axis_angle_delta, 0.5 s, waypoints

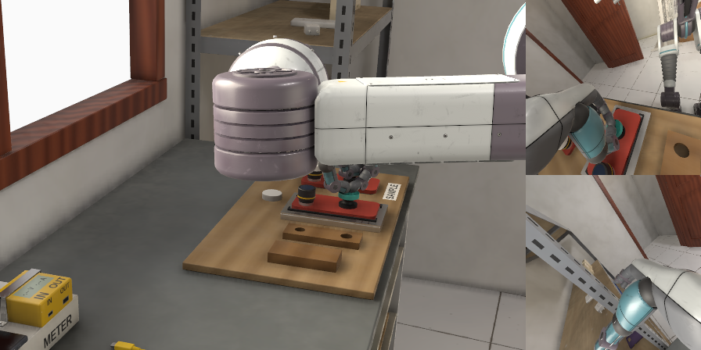R 465 -581 415, 65 -65 -39, -73 -67 -10, 119, tips 21 -14 152, 30 130 154, 6 130 155. L 452 -188 61, 0 0 -100, 78 63 0, 0, tips 23 -48 132, 28 -64 133, 9 -54 93. Camera 485 1124 535, 9 -94 -32, -99 -11 4

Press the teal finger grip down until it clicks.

right position: 0.2 -0.1 -0.1; rotation: 0.27 0.75 0.61 0.1; thumb: 0.0 0.0 0.0; middle: 0.0 0.0 0.0
left position: 0.6 -0.2 0.6; rotation: -0.68 -0.59 0.42 1.5; gripper: 2.3; thumb: 0.2 2.1 0.3; index: -0.4 -2.8 0.3; middle: 0.0 0.0 -0.1
